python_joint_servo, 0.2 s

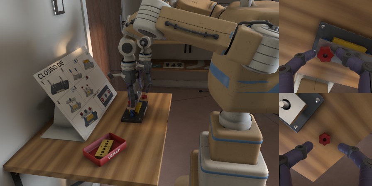R joints 113 12 -125 98 -56 12 -136, 418 -152 840, 7 2 -100, 66 -75 3, 44, tips 0 -30 146, 0 30 146. L joints 109 -8 -116 69 -69 25 -80, 432 51 867, 0 0 -100, 37 -93 0, 35, tips 0 26 146, 0 -25 146. Torso joints 437. Base. Camera 211 862 1301, 20 -88 -43, -98 -20 -4
right.servo_j([1.978, 0.210, -2.179, 1.714, -0.972, 0.217, -2.381])
right.gripper.move(0.044)
right.move_thumb(0.000, -0.030, 0.146)
right.move_index(0.000, 0.030, 0.146)
left.servo_j([1.899, -0.136, -2.017, 1.206, -1.210, 0.438, -1.401])
left.gripper.move(0.035)
left.move_thumb(0.000, 0.026, 0.146)
left.move_index(0.000, -0.025, 0.146)
torso.move(0.437)
base.move(0.000, 0.000, 0.000)

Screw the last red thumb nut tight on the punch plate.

right.servo_j([1.952, 0.168, -2.196, 1.618, -0.986, 0.302, -2.427])
right.gripper.move(0.043)
right.move_index(0.000, 0.030, 0.147)
left.servo_j([1.881, -0.132, -1.981, 1.199, -1.249, 0.403, -0.919])
left.move_thumb(0.000, 0.027, 0.146)
left.move_index(0.000, -0.026, 0.146)
